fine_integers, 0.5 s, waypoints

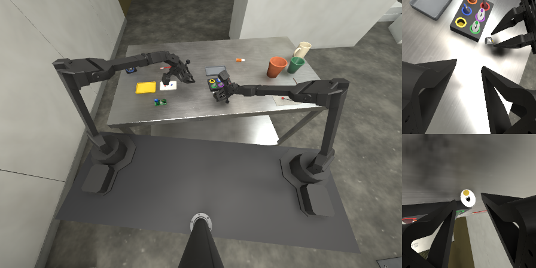R 484 -35 22, 50 55 -67, -74 68 0, 40. L 490 115 116, 29 -53 -80, -89 -45 -2, 40. Camera -142 6 638, 48 4 -88, 9 -100 0
48430,-3477,2239,-9443,21460,4209,3963,48967,11520,11612,23102,-14307,7885,3964

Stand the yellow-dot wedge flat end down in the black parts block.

48631,-3260,1871,-9352,21454,4262,2433,48962,11503,11607,23102,-14307,7886,3964
